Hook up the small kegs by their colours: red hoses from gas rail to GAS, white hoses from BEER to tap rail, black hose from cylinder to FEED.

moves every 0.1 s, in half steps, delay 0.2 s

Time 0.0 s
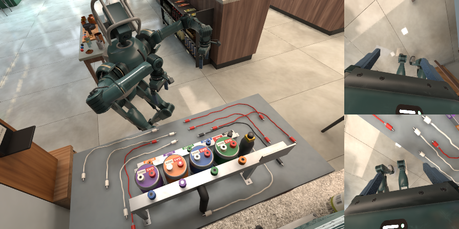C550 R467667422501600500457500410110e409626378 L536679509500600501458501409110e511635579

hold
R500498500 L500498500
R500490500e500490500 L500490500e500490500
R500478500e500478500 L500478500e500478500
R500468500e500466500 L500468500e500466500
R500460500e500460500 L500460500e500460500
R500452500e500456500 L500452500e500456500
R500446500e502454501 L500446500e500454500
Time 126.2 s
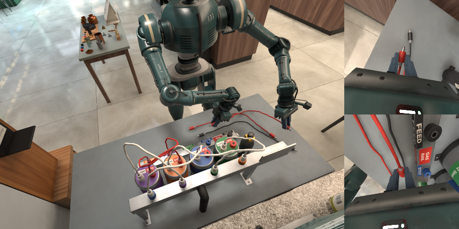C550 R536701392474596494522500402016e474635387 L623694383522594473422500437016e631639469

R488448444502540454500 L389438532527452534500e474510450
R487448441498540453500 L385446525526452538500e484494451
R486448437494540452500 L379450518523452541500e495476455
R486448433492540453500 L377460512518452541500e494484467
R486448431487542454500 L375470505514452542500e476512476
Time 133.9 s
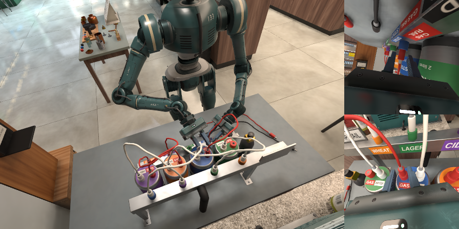C550 R517667339549549428417500444030e420644406 L531702373429549449558500419030e591669473

R497528570530468526500 L571488539519538466500
R498538566535462534500 L565498533519542460500
R498542566536460539500 L565502527516544457500
R498542566534460540503 L569504522514544454503
R498544566530460543500 L574504517511546453500
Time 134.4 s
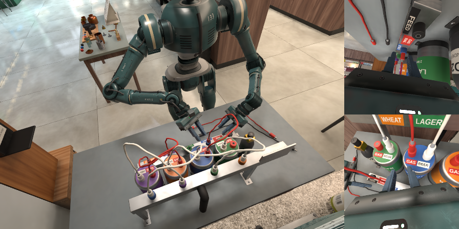C550 R515673357549576458435499424030e416634400 L548699383437575480529499404030e607660466

R494544565528460544504 L579504514507546452505
R490544564524460545500 L582504511502544453500
R489542562521460546504 L586502508498544453504
R490542560517462547500 L585502504494544454500
R488542557512464548504 L586502500490544453503
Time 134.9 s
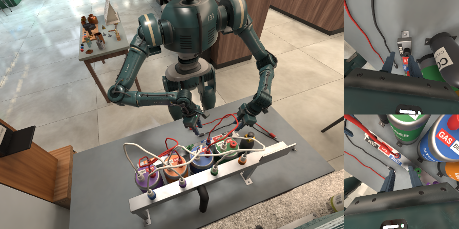C550 R513685374522597492466500406041e428633392 L570700387472596503489499401040e615650454

R486540552508464549500 L587502498487544454500
R485538548506464548503e576506480 L586504494484544457504e536468507
R486538544502464547500 L585504491479544460500
R487536542500464546500 L583504489475544461500
R487534540496464545500e585494489 L578506485472544462500
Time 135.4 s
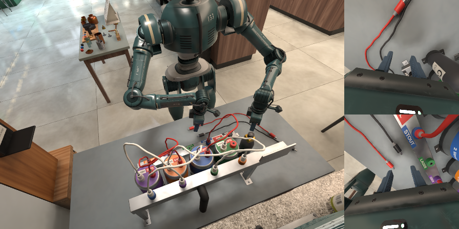C550 R510696388479598500499500400048e447636387 L593700386512599493450500414047e623641455

R487534536494466544500e595476484 L576510484470544463500
R487536529491470541500e595474490 L575518482468542467500
R488536530491472535500e589486503 L568526484469536473500
R493532523493480523500e565494508 L550534487476526482500
R495526515496490511500e537500508 L532538493486514491500
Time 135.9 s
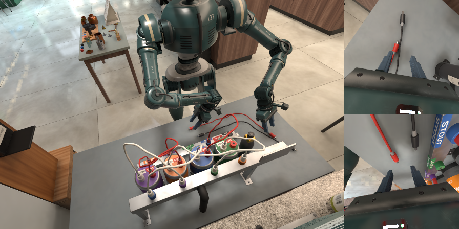C550 R507705397446582484529500404048e471632385 L613704381532585459421500439047e631637467

Re514500502 L514524496495506496500
R499504502 L504510499
hold
hold
hold
hold
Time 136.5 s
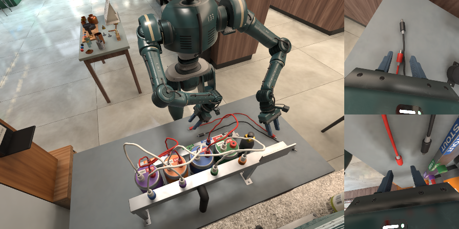C550 R506709399442579480533500406048e476632386 L617709380533581451417500445047e632638469

L498498499
hold
L501498498
hold
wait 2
L500504500500498500493
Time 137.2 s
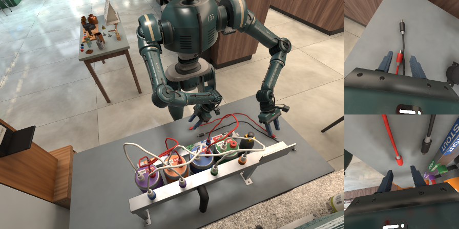C550 R506709399442579480533500406048e476632386 L617709380533581451417500445047e632638469

L500510500498498499482
L502518501
L502522501500498500494
L502526501500498500500
R500502500500500500491 L502526501
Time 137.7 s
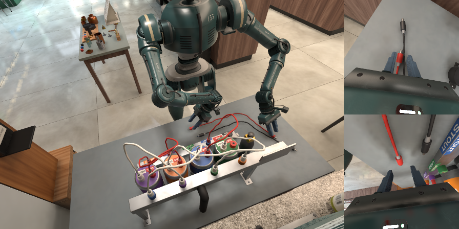C550 R506709399442579480533500406048e476632386 L617712380534581451418500443026e630640469

R500508500 L507518504
R499514502500500500484 L514506509
R499524502 L517500512
R499532502500502500500 L513502511
R500536500 L507508504
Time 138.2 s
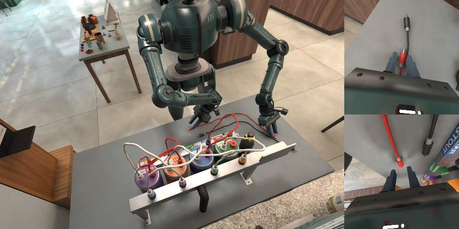C550 R506712399442579480533500406028e476634387 L620716382534580451418500443026e630641470

R500532500 L504512501
R500520500 L500510500
hold
R500502500
R500502500501500498472 L500500500500500500474
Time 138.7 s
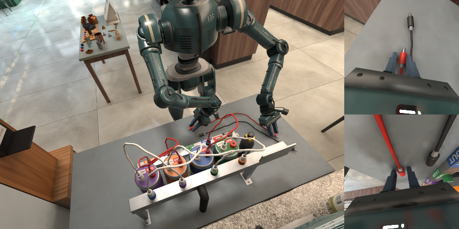C550 R506718399442579480532500405028e477637389 L620718382534581451418500443026e630641471

hold
hold
hold
R499502502
hold
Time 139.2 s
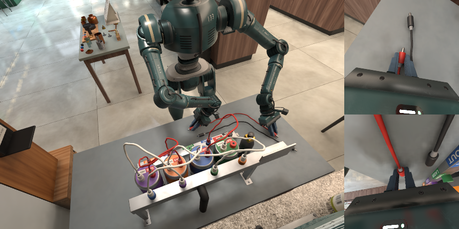C550 R506718399442579480532500405016e477637389 L620718382534581451418500443016e630641471

hold
R500478500 L497474501
R499458497503500497500 L489448507503496503500e516476501
R499452489505500485500 L469428519513482511500e516472490
R499464483508500473500 L444424531524468518500
R500474481513500466500 L433428531528460525500
R502480480513502464500 L431434526530454530500
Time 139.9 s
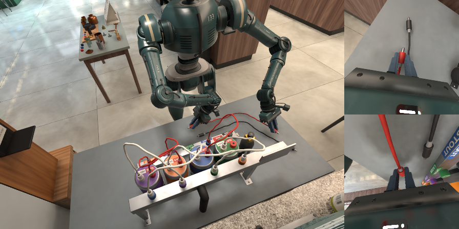C550 R506710398448584482532500405016e469631384 L616706385533585459423499436016e633637469

R503484478511508464500 L431440520529452534500
R503484476512516462500 L427440513526452538500
R502484473511524459500 L422438503521452540500
R501484471509532459500e409482509 L418438493518452541500e475504454
R499486468507536458500e411484516 L419440485514454542500
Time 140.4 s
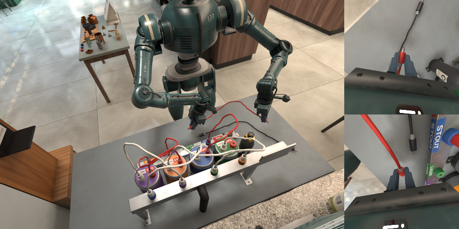C550 R507705392479598494525500403016e447625382 L598689391516598492456500410016e628638458

R500484466505538458500 L420442475511454543500
R499484464501540456500 L421446465507454544500
R498484460497540455500 L421450456503454543500
R497484457493540456500 L424454447499452544500
R495486456490540457500 L427458437494452544500
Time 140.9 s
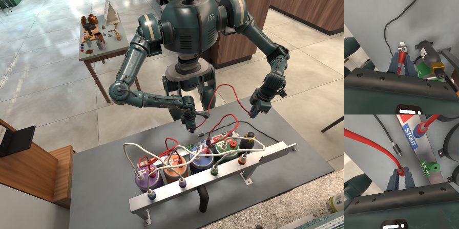C550 R506701383517598498491500400016e424623388 L577674384478597500497500400016e620641449

R495486456489538457500 L432464430491452543500
R494486454486538458500 L436466423487452542500
R492488453482538459500 L444472419484454539500
R489490455478538462500 L449478415480454538500
R487494456477536466500 L453486410477454535500
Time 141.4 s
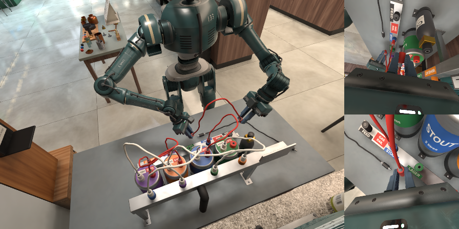C550 R505697372547586480460500408016e411623398 L560665369448583481536500407016e612646445

R486496458479532468500 L457494409476458530500
R487504467484522478500 L471506426483472520500
R490510478489510488500 L483516448488484511500
R495510488 L492514472
R499504497499500497500 L499506491498496499500
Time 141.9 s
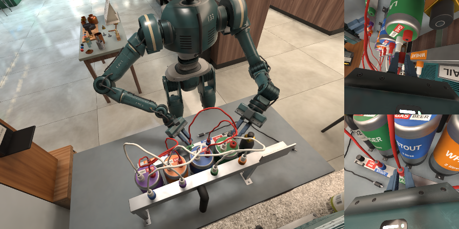C550 R501696361560563450436500424016e403633412 L548662345440560446567501426016e598654444

hold
hold
hold
hold
R501498498
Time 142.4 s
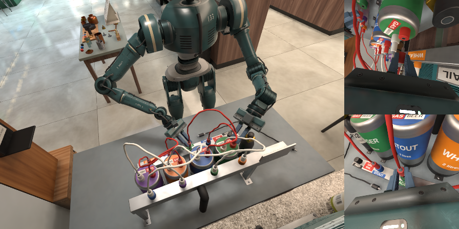C550 R501697360561561449435500424016e403633413 L547664343441558444569500428016e597655444

hold
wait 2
R499504502 L505504510499500502500
R499508502 L510510520e516506522
R500512500 L510512520497502501500
R500510500 L508512513
